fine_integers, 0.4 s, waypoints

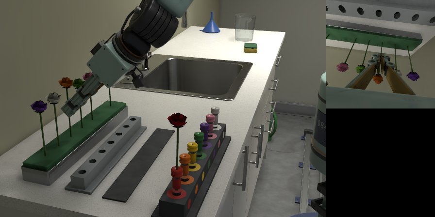R 1030 -7 140, 52 -48 -71, 67 74 0, 3. Base. Camera 1195 1057 562, -35 -86 -38, -93 37 0
102986,-672,13959,8558,22278,-3576,259,0,0,0

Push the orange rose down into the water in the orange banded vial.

102158,615,23963,8549,22238,-3580,0,-4,-3,2
